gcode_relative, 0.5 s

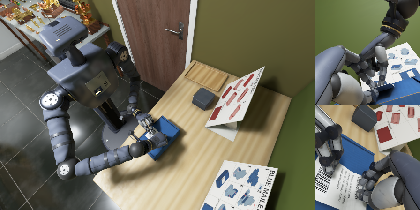R 548 -4 95, 5 20 -98, 26 94 21, 6, tips 19 36 125, 23 56 125, 7 57 125, -10 40 66, -22 40 59. L 458 0 108, 86 -31 -40, -44 -8 -89, 21, tips 15 -28 125, 24 -63 125, 6 -63 125, -10 -40 66, -22 -39 59. Base. Camera 778 -204 969, -39 37 -84, 79 61 -9

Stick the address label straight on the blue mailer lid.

T1 G91 G1 X-1.2 Y0.1 Z10.6 A0.0 B0.0 C0.0 S15.0
T1 M100 (thumb) -3.4 1.4 -1.0
T2 G91 G1 X-27.1 Y28.7 Z13.9 A0.0 B0.0 C0.0 S41.1
T2 M100 (thumb) -0.5 10.2 0.2
T2 M100 (index) 0.1 -11.8 -0.5
T2 M100 (middle) 0.0 -12.6 0.0
